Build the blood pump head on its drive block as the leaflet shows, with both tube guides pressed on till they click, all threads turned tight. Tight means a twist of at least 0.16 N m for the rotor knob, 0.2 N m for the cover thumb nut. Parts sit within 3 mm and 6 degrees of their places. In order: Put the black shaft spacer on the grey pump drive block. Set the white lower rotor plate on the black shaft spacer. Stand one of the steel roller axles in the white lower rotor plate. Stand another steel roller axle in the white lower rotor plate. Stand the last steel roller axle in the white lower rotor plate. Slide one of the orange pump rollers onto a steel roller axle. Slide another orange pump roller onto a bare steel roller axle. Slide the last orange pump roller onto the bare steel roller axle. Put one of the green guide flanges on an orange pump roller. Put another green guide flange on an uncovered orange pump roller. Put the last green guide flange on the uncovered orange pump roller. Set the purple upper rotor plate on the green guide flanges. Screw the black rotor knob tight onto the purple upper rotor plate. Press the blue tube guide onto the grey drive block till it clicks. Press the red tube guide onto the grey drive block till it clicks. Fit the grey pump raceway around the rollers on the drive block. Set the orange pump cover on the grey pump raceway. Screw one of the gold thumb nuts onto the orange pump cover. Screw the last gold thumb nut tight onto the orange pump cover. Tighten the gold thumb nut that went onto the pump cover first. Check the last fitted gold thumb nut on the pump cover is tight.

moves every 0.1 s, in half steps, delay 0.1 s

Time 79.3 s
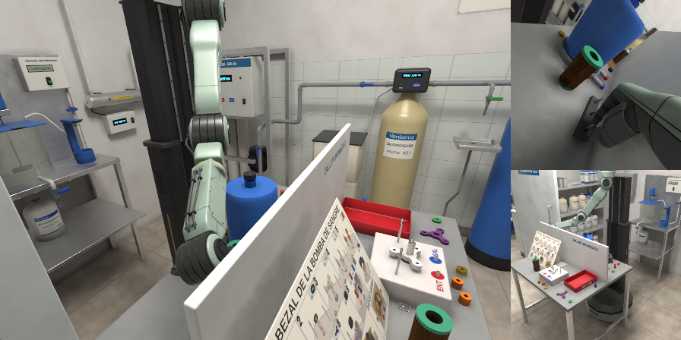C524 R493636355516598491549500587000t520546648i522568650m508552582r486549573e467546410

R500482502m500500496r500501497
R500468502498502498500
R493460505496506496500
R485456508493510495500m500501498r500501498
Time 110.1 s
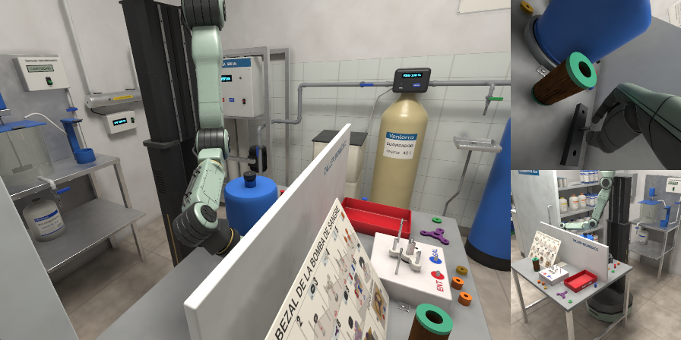C524 R498634365526593475570500572009t519536649i521576650m508553589r486549579e463561438

R500514500
hold
hold
hold
Rt500502500i500499500
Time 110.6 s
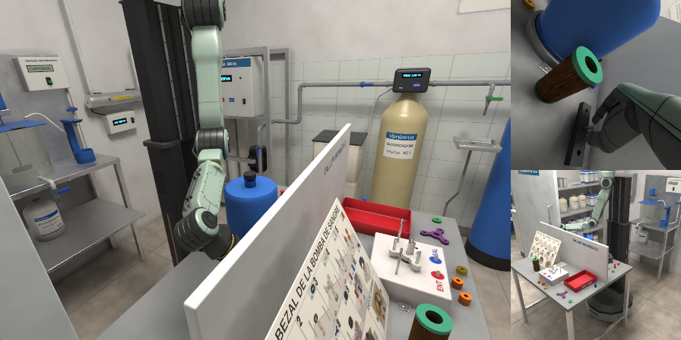C524 R498636365526593475570500572009t519537649i521576650m508553589r486549579e463561437

Rt500505500i500496500
Rt500505500
Rt500505500i500495500
Rt500505500i500495500
Rt500504500i500495500
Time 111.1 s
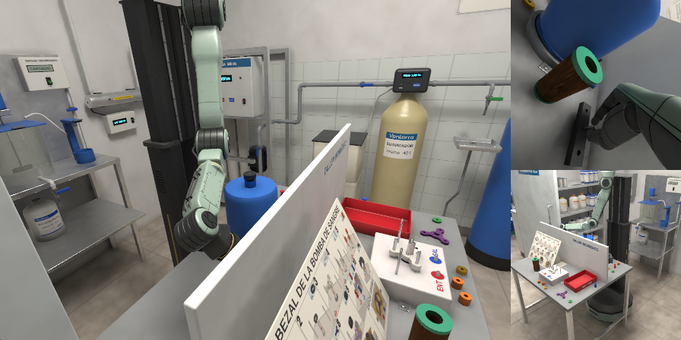C524 R498636365526593475570500572001t519542649i521571650m507553589r486549579e463561437

Rt500504500i501495500
Rt500502499i500498499
Rt501506498i501494498m500499499r500500499
Rt502511496i502490496m501500496r500500496
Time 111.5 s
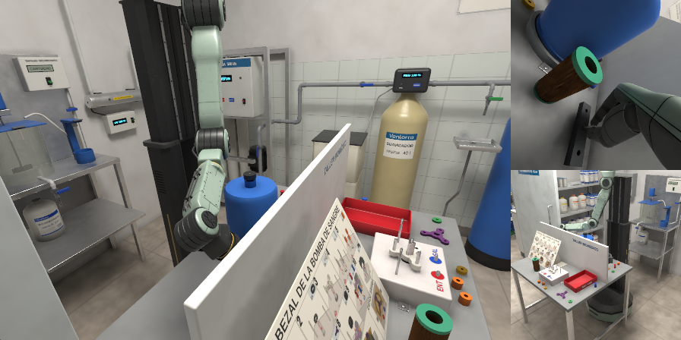C524 R498636365526593475570500572000t519544649i522568650m507553589r486549579e463561437

Rt501512496i502488496
R498500500t501512496i502488496m500500496r500500496
Rm500500496r500500497
Rm500500496r500500497
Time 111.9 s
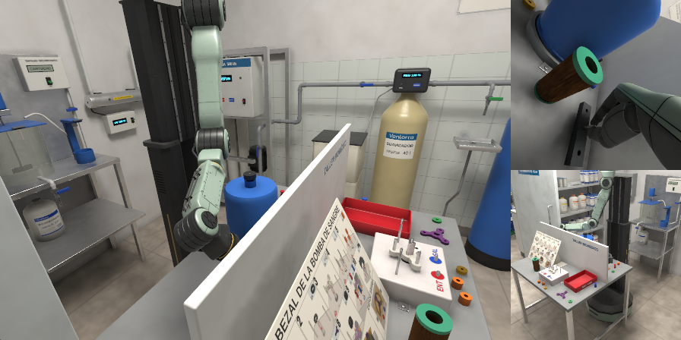C524 R498636365526593475570500572000t519546648i522567650m508553584r487549575e463561437

Rm500500496r500501497
R500498500
R500484500m500500497r500501497
R500468502m500500497r500501497
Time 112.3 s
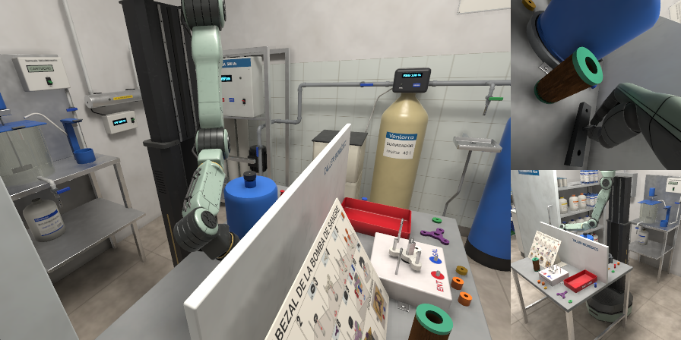C524 R498636365526593475570500572000t519546648i522567650m508553580r486550571e463561437

R503452510500504498500
R505440524502508496500m500501497r500501498
R508434547505512489500
R512432565506516485500
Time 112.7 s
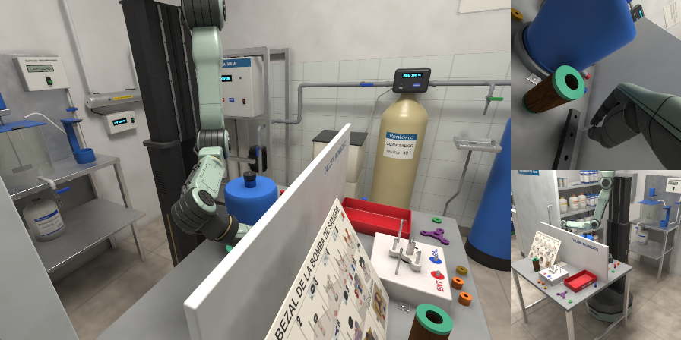C524 R499624369527593475573498569000t519546648i522567650m508554576r486551568e462563443

R515430573506516483500
R519428572506516483500
R522426570508514485500
R524424566511512487500
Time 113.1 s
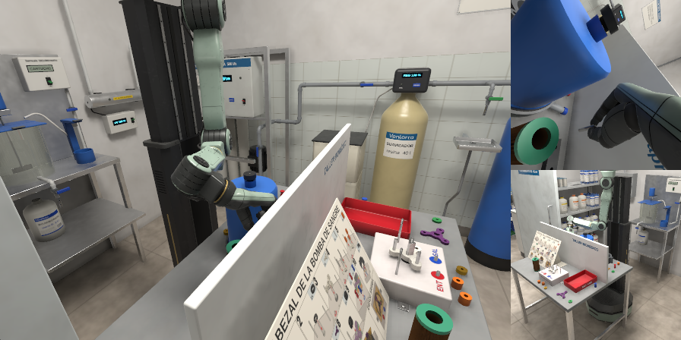C524 R502608385535590475580486559000t519546648i522567650m508554575r486551568e462566460

R525422559511510489500
R529420557509508491500
R534418552511508493500
R538416548513506492500
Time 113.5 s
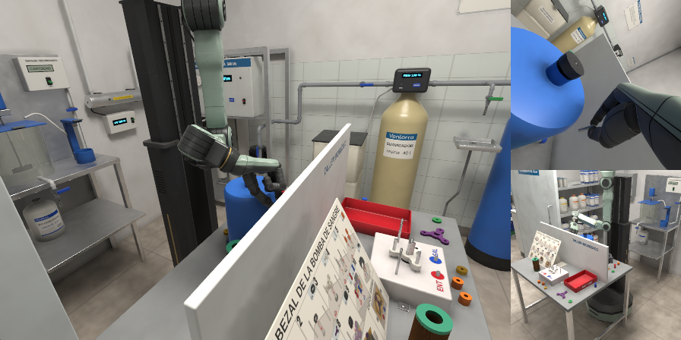C524 R509590398539589478583477551000t519546648i522567650m508554575r486551568e462567473

R541416543513504494500
R547416539514504498500t503511497r500501500
R553418536516506498500
R557420536516506500500
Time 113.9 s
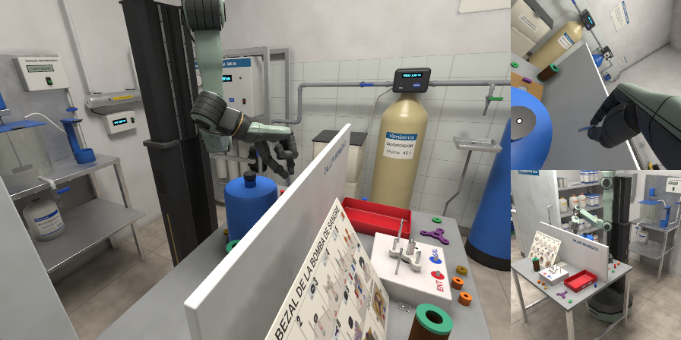C524 R518571408539591485585471544000t519546648i522567650m508554575r486551567e462567474

R563422535514504502500
R568428534514504502500
R574434534513506505500
R581438535511506505500
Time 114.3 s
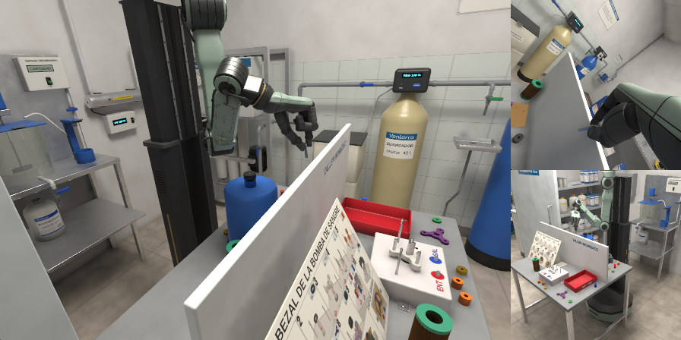C524 R532555416535593493588470538000t520546648i522567650m508554575r486552568e464567465

R585448534509506505500
R587456534505508507500
R590464532501510508500
R592470529499512506500
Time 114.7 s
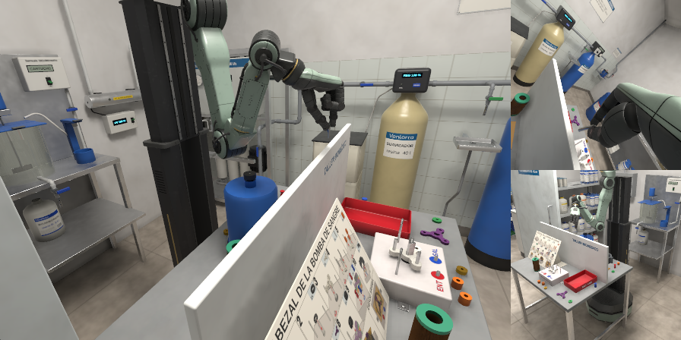C524 R550544424528596495592474531000t520546648i522567650m508554575r486552568e474565454

R592474527497512506500
R592478529495512507500
R594480531493514507500
R599480533491518507500
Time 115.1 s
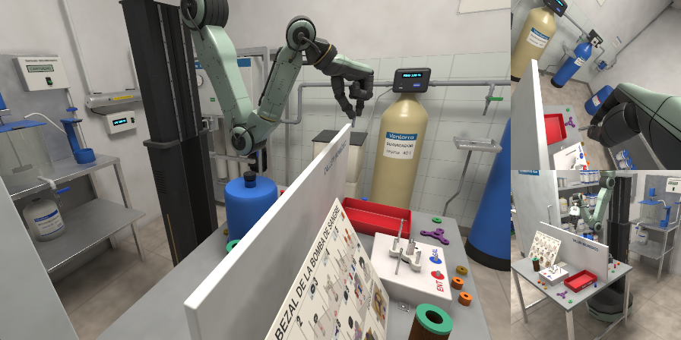C524 R570539430521597490596482523000t520546648i522567650m508554575r486552568e490561450

R603478534489518507500
R603478536487518506500
R601478538487520506500
R599478541485522508500
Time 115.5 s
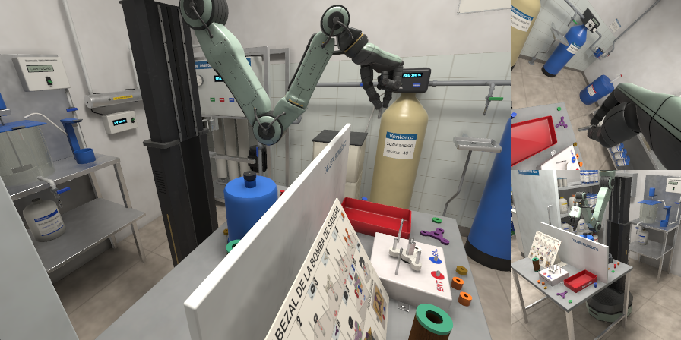C524 R592534437512597479599490510000t520546648i522567650m508554575r486552568e509554454

R597480539485520510500
R593480537485520508500
R582482533487518508500
R568486528489514505500
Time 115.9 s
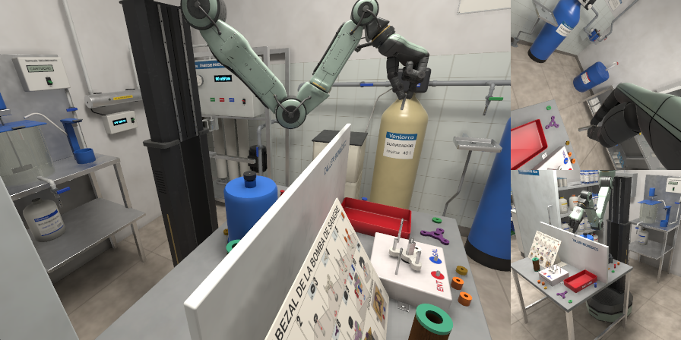C524 R612530445501595469600498495000t520546648i522567650m508554575r486552568e527543463

R547490519492508503500
hold
R504498500498500498500
hold
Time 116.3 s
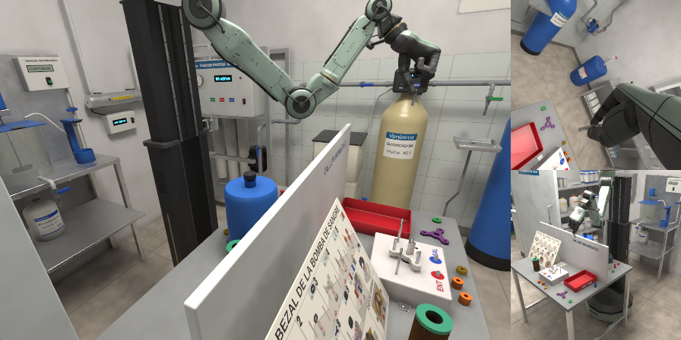C524 R620528448496593465599500490000t520546648i522567650m508554575r486552568e534537469

hold
B499500499
B498500496
B496500492
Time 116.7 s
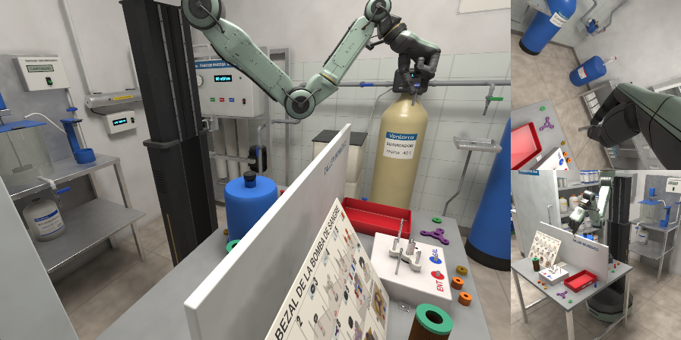C524 R620528448497593464599500490000t520546648i522567650m508554575r486552568e534537469

B493500487
B491500483
B489500479
R498498498 B487500476
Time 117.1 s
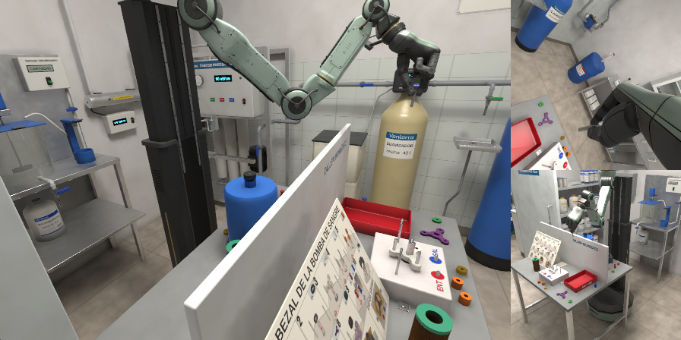C524 R615528442495593464599500485000t520546648i522567650m508554575r486552568e531537467

B484500472
B482501468
B480501463
B478501461
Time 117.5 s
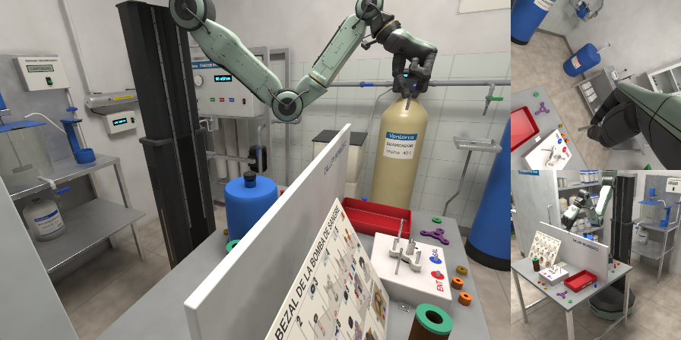C524 R605528430492593465597500476000t520546648i522567650m508554575r486552568e524537463

B476501459
B475501455
R498500501 B473501452
B471502449
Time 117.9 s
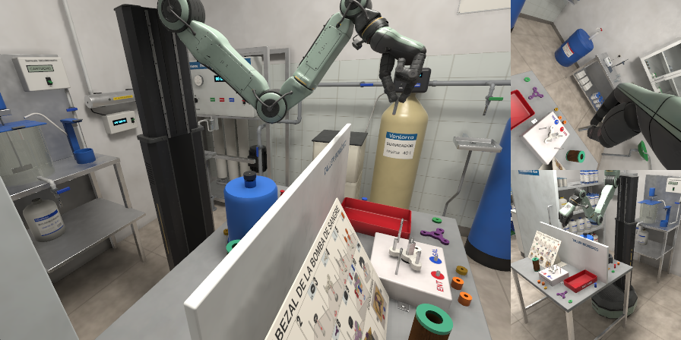C524 R587528415487593466593500464000t520546648i522567650m508554575r486552568e512537458

B470502446
B469502445
B467502443
B465502440
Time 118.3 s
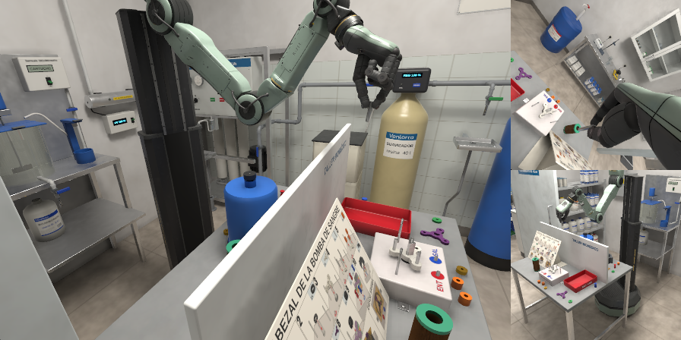C524 R562528398482593469586500448000t520546648i522567650m508554575r486552568e496537455

R500498500500502500500 B464502438
B464502436
B463503434
B462503433
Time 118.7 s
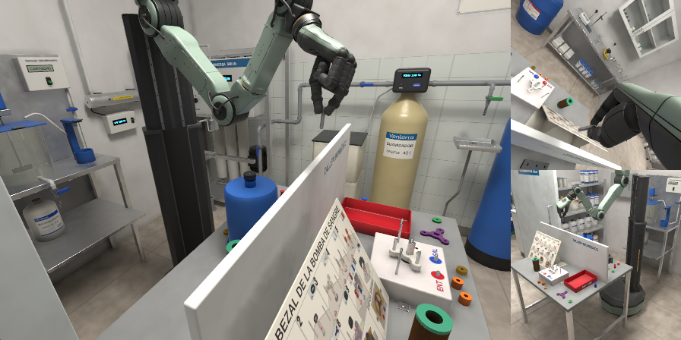C524 R530528386476593474573500432000t520546648i522567650m508554575r486552568e477537454

B462503434
B461503434
B461503432
B461503432
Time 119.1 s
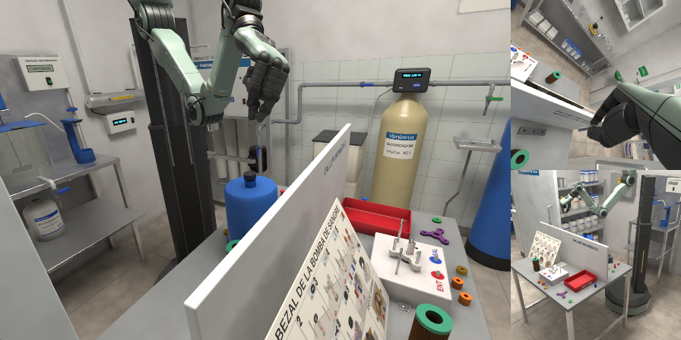C524 R493528379471593480557500418000t520546648i522567650m508554575r486552568e456537457

B461503432
B461503432
B461503432
B461503433
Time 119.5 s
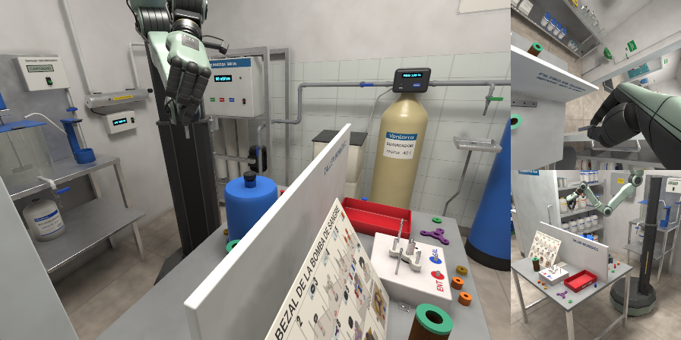C524 R456528381467593486537500407000t520546648i522567650m508554575r486552568e436537465

B462503434
B463503434
B463503436
B464503438
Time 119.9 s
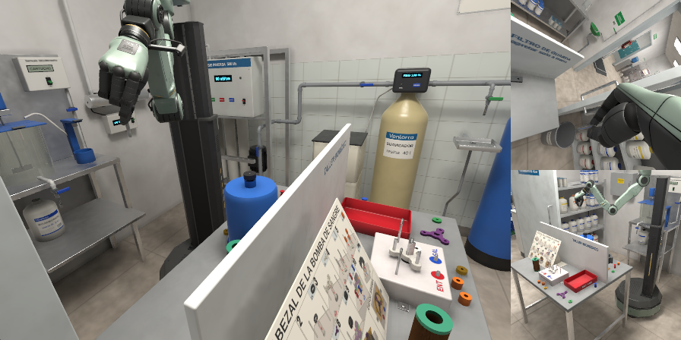C524 R420528391465593494517500401000t520546648i522567650m508554575r486552568e419537477

B465503440
B466503442
R502500500 B468502444
B469502447
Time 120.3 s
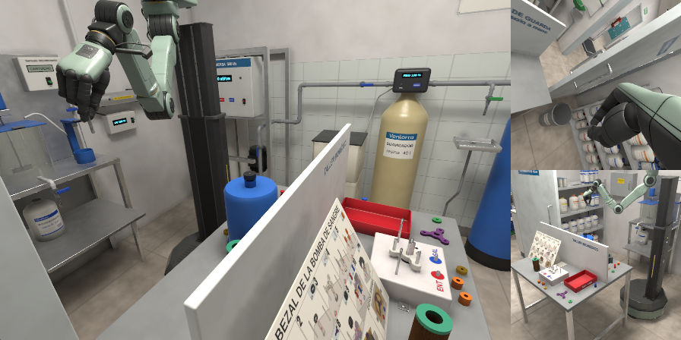C524 R390528406464593501498500400000t520546648i522567650m508554575r486552568e406537491

B470502449
B472502452
B474502456
B475502460
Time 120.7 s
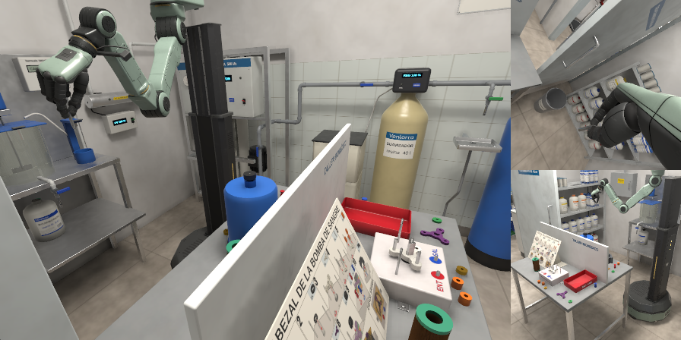C524 R368528423465593506481500402000t520546648i522567650m508554575r486552568e396537505

B477502463
B479501467
R502500499 B481501471
B483501472
